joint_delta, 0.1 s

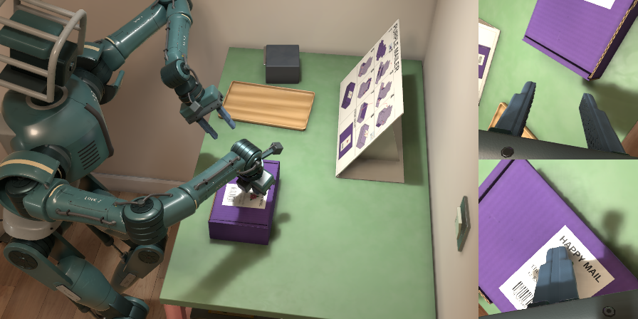R joints 98 17 -99 75 106 -67 -3, 545 4 88, 7 33 -94, 85 -51 -11, 0. L joints 116 49 -103 133 73 -76 8, 431 145 162, 57 -6 -82, -81 -20 -55, 50. Torso joints 351. Base. Camera 713 -1127 1391, -13 68 -72, 99 15 -3

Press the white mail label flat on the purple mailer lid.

R506498484498513511495500 L505584514480575528395502 B500500500
